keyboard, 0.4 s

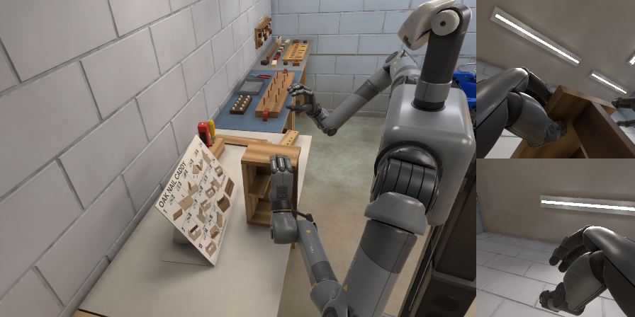R 162 520 1127, -90 -21 -38, 25 -97 -6, 40, tips 17 18 123, 26 75 124, 6 75 125, -15 75 121. L 90 602 836, -4 -7 100, -7 99 7, 10, tips 17 -34 123, 25 -61 125, 6 -61 125, -14 -60 121. Base. Camera 892, -5 57 82, 100 8 0

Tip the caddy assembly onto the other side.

R> x1 L> d1 r1 w3 x10 thumb 3 -13 -12 index -1 9 -6 middle 0 6 -3 ring 1 4 -1
